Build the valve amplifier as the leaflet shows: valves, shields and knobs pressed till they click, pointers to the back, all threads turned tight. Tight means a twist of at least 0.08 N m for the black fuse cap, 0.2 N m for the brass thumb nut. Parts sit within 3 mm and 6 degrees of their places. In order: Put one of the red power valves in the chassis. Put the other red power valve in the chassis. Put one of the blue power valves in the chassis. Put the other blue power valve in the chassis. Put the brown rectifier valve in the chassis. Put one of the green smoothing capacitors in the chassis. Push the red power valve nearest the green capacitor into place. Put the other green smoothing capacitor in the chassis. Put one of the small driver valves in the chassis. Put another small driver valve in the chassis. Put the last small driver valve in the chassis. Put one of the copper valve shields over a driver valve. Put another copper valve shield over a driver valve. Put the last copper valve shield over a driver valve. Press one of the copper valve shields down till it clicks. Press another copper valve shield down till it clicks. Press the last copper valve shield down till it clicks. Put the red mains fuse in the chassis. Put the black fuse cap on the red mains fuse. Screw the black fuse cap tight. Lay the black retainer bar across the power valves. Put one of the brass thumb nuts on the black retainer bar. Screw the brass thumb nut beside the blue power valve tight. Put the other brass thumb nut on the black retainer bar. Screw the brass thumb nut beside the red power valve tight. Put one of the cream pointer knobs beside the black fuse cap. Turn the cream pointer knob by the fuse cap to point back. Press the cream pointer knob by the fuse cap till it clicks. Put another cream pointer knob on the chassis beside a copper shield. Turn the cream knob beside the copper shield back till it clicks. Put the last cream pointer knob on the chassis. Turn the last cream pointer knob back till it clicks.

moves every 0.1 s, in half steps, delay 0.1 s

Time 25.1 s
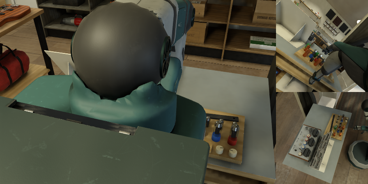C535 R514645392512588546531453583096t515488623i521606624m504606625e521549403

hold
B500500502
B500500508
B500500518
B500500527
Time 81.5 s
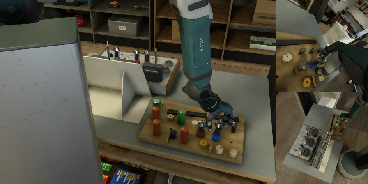C535 R571663430500600500594500533044t515517624i524576625m506576625e522525409

Rt500512500i500488500m500488500
Rt500502500i500499500m500499500
Rt500505499i499498499m500499499
Rt501512497i499495498m500496498
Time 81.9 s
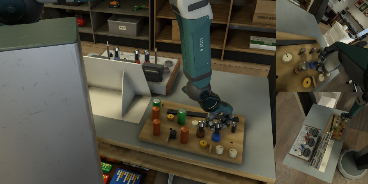C535 R571663430500600500594500533027t515526624i524568626m506567625e522525409

Rt501514496i499493498m500494498
Ri499493498
Rt501513497i499491498m500493498
hold
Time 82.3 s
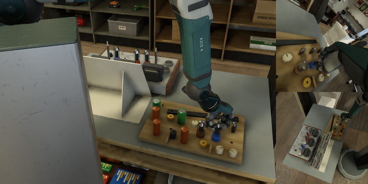C535 R571663430500600500594500533023t515529624i524567625m506567625e522525409

hold
R500484500
R499466502
R494442508500498500500
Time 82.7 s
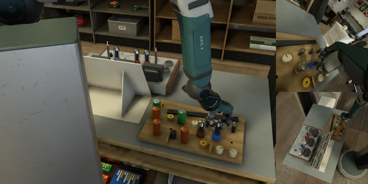C535 R571661430500600500594500533023t515528624i524566625m506566625e522524409

R488422516500496500500
R475414535500492500500
R462418553500488500500
R453430568500482500500
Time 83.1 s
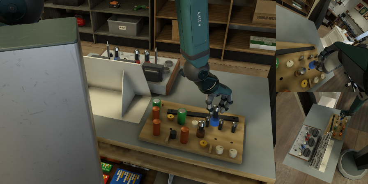C535 R567645435500600500593499537023t515528624i524566625m506566625e519510411

R447444577499480502500
R441454583499480502500
R439462589500478500500
R437470592500478500500
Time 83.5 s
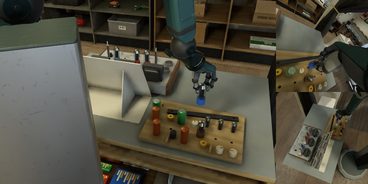C535 R555633451500600500586500551023t515528624i524566625m506566625e511497419

R435476591499478502500
R436478594500476500500
R435482593500476500500
R435482593502478501500
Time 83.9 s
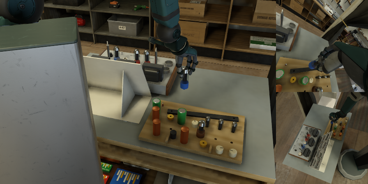C535 R543628470501600500576500565023t515528624i524566625m506566625e501492429

R435482593502478501500
R435482593500478500500
R433482592499478502500
R432480594500478500500
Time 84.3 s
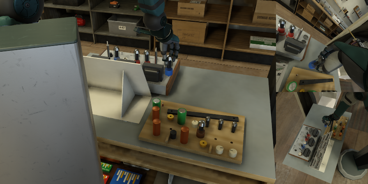C535 R529624489500600500564500577023t515528624i524566625m506566625e492491437

R433482592502480501500
R435482591502480501500
R435482591500480500500
R433482592500480500500
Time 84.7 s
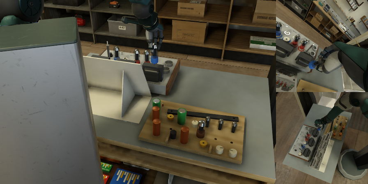C535 R516620508500600500552500585023t515528624i524566625m506566625e483491445

R433484592502482501500
R434490590502484501500
R434496590500484500500
R434506590500484500500
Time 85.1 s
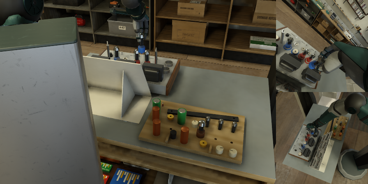C535 R503618528500600500540500592023t515528624i524566625m506566625e474494451

R436518589502484501500
R440540582502486501500
R447560572502488501500
R460580552502492501500
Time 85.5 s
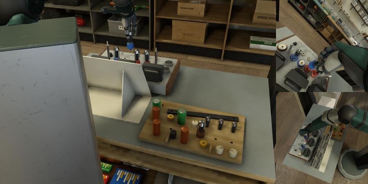C535 R490624546500600499530501595023t515528624i524566625m506566625e467505458

R477590531503494499500
R489576515
R496554503
R500530500
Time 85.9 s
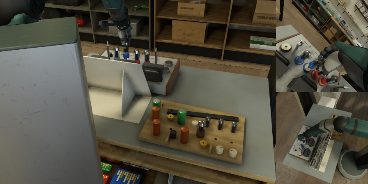C535 R485640552500600499526500597023t515528624i524566625m506566625e464524463

R501512498
hold
hold
R502500501
hold
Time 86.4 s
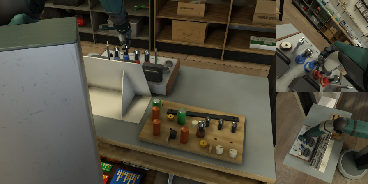C535 R485643552500600500526500596023t515528624i524566625m506566625e464528463

hold
hold
R501508498t502514496i499493498
R501516498
R501520498
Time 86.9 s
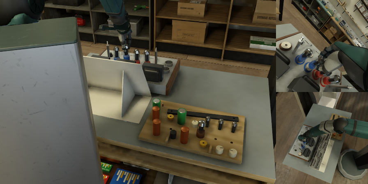C535 R485644552500600500526500596023t515528624i524566625m506566625e465529463

R501520498
R500514500
R500512500
hold
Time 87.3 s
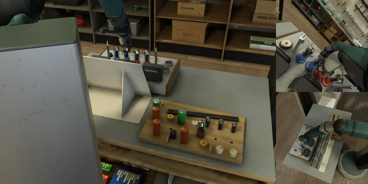C535 R486646552501600500526499596023t516528624i524566625m506566625e465532463

R499510497
hold
hold
R501512498t502518495i499491498m499492497
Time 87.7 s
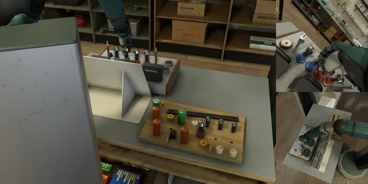C535 R486647552501600500526499596023t516528624i524566625m506566625e465532463

R501520498t503530488i498484495m499486494
R499526497t504537483i497481493m499483492
R499530497i497480493
R499534497m500482492
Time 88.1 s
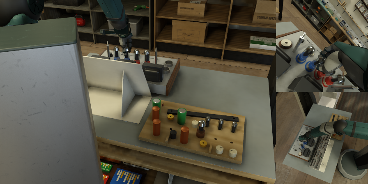C535 R486648552501600501526499596021t516530623i525566625m505565624e465534463

R500538496t504536483
Ri496480493
hold
R499532497
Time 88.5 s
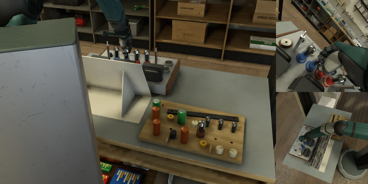C535 R486649552501600502527498596021t516530623i525565625m506565624e465536463

hold
R499530497
R499522497
R499514497
R499504497497500501500
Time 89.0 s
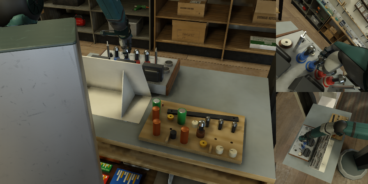C535 R486649552501600501527499596021t516529623i525565625m506565624e465535463

R499498497
R499496497
hold
hold
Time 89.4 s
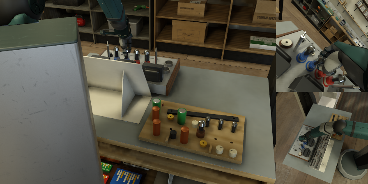C535 R486649552500600500527500596021t515530623i525566625m506566625e465534463

Rt503528489i497484495m499486494
Rt501510497i499495498m500495498
Rt500499500i500501500m500501500
Rt500497500i500503500m500503500
Rt500495500i500504500m500504500
Rt500490500i499508500m500509500
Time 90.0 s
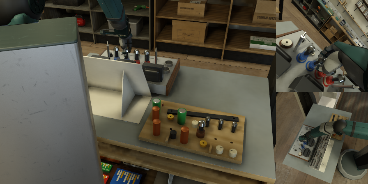C535 R486648552500600500527500596027t515527624i525569626m506569625e465533463

Rt500492501i499506500
Ri499503500m500503500
Rt500499500i500499500
Ri500499500
hold
